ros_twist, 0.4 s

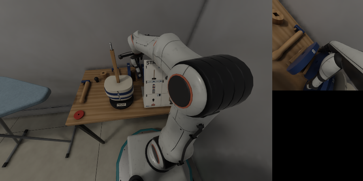R 630 58 69, -7 -21 -97, 99 12 -10, 136, tips 21 -16 174, 31 150 176, 5 156 176, -21 180 160, -48 160 137. Base. Camera 17 147 538, 64 -8 -76, -13 -99 0

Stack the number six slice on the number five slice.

twist: {linear: {x: -0.002, y: 0.000, z: 0.049}, angular: {x: 0.00, y: 0.00, z: 0.00}}
gripper: {position: 0.133}
thumb: {thumb_x: 0.000, thumb_y: 0.000, thumb_z: 0.000}
index: {index_x: 0.000, index_y: 0.000, index_z: 0.000}
middle: {middle_x: 0.000, middle_y: 0.000, middle_z: 0.000}
ring: {ring_x: 0.000, ring_y: 0.000, ring_z: 0.000}
little: {little_x: 0.000, little_y: 0.000, little_z: 0.000}
cmd_vel: {linear: {x: 0.000, y: 0.000}, angular: {z: 0.000}}
